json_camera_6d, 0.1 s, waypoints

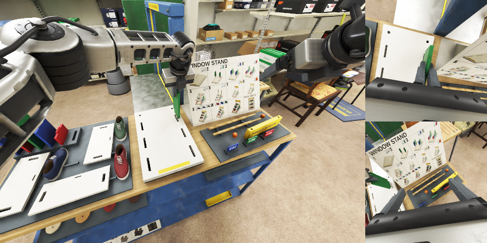R 282 -124 357, 0 5 100, 100 0 0, 110. L -27 -122 563, -11 46 88, 94 -23 24, 7. Base. Camera 1339, 0 -72 -69
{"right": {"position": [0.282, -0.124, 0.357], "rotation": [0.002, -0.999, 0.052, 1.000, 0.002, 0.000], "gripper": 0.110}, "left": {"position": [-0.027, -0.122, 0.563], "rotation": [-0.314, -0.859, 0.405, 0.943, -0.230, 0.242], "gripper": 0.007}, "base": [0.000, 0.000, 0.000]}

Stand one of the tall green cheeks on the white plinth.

{"right": {"position": [0.282, -0.124, 0.357], "rotation": [0.008, -0.999, 0.052, 1.000, 0.008, -0.008], "gripper": 0.110}, "left": {"position": [-0.028, -0.115, 0.571], "rotation": [-0.312, -0.862, 0.398, 0.943, -0.230, 0.241], "gripper": 0.000}, "base": [0.000, 0.000, 0.000]}
